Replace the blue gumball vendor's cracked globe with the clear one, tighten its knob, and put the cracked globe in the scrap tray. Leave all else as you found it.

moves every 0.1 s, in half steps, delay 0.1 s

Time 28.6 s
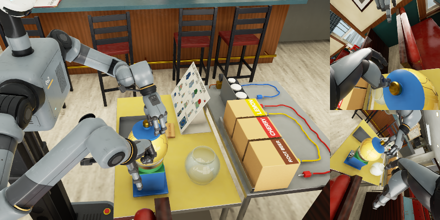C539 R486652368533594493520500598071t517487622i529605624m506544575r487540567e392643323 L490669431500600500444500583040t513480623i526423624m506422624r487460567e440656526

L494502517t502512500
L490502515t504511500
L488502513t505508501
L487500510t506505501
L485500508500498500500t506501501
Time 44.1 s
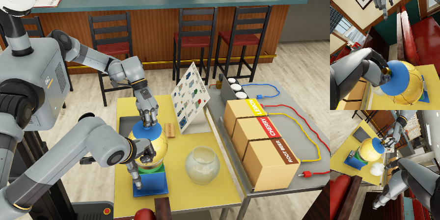C539 R486652369533594493520500598071t517487622i529605624m506544575r487540567e392643323 L482669441500600500441500581019t517469623i525434624m506433624r487459558e433658534

L500498500500484500500
L500496498500472500500
L500496498500466500500
L500496500500466498500
L500496500500466498500
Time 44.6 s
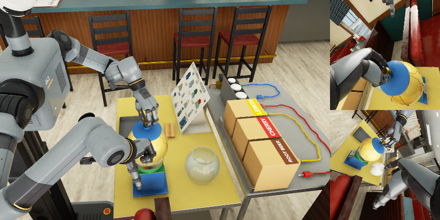C539 R486652369533594493520500598071t517487622i529605624m506544575r487540567e392643323 L482668441500600500428500569019t516469623i525434624m506433624r487458557e433659533

L500494500500468500500
L500494500500480500500
hold
hold
hold
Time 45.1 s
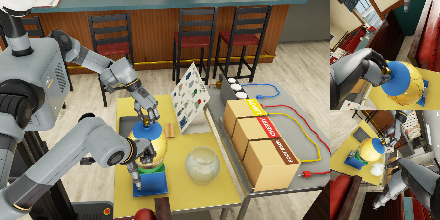C539 R486652368533594493520500598071t517487622i529605624m506544575r487540567e392643323 L482667440500600500415500552019t516469623i525434624m506433624r487458557e434661530

hold
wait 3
Rt500503501i499492502 L498474500
Rt500508502i499486502 L501452506
Rt500512501i499485498 L512454532500504500500
Rt500510501i499489495 L527472560500506500500
